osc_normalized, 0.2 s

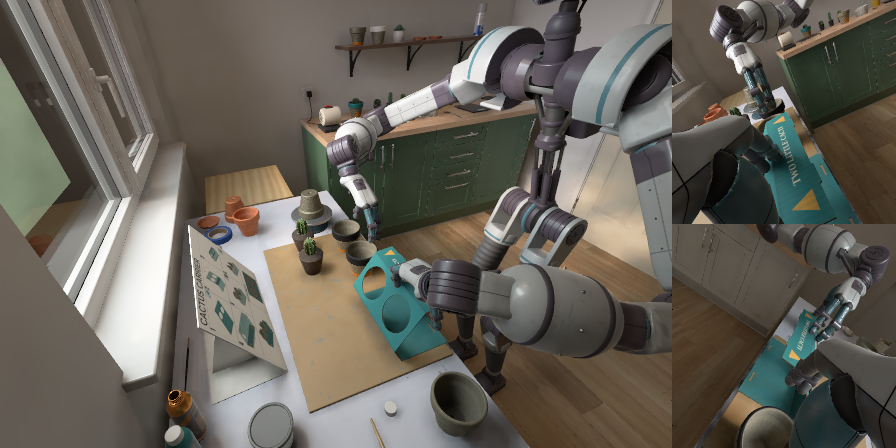R 528 -126 193, -1 0 -100, -3 100 0, 119, tips 22 -14 152, 30 129 154, 6 130 154. L 536 208 176, -16 -15 -98, -7 99 -15, 119, tips 21 14 152, 31 -130 153, 3 -126 155. Base. Camera 887 656 760, -26 -80 -55, -94 34 -5

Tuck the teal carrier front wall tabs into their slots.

[0.254, -0.009, 0.002, -0.001, 0.211, -0.001, -1.00, 0.000, 0.000, 0.000, 0.000, 0.000, 0.000, 0.000, 0.000, 0.000, -0.097, -0.003, -0.068, 0.070, -0.177, -0.005, -1.00, 0.000, 0.000, 0.000, 0.000, 0.000, 0.000, 0.008, -0.005, 0.003, 0.000, 0.000, 0.000]
